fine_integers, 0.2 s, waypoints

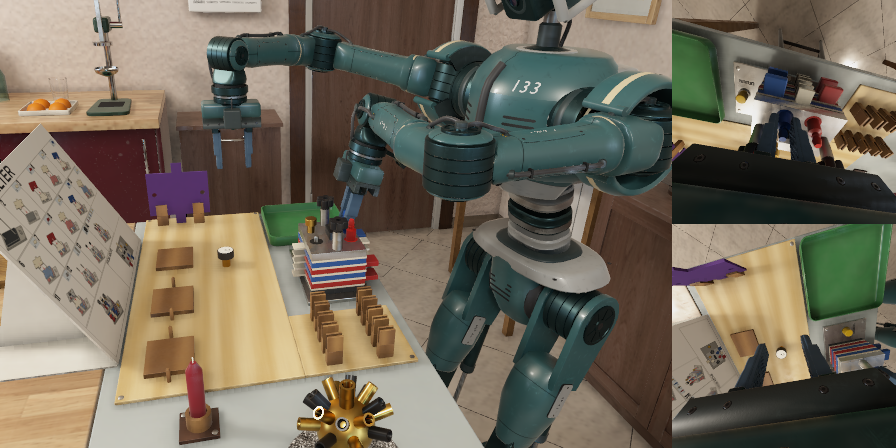R 518 -298 182, 0 0 -100, -98 20 0, 46. L 360 -99 107, 24 -5 -97, 19 98 0, 17. Base. Camera 785 733 522, -40 -82 -41, -90 43 2
51764,-29787,18164,-19879,24303,33,4608,36023,-9881,10748,2800,28771,-339,1667,0,0,0

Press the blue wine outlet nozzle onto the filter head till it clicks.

51735,-29790,18179,-19880,24301,30,4608,36022,-9884,10845,2803,28778,-348,0,6,-1,0
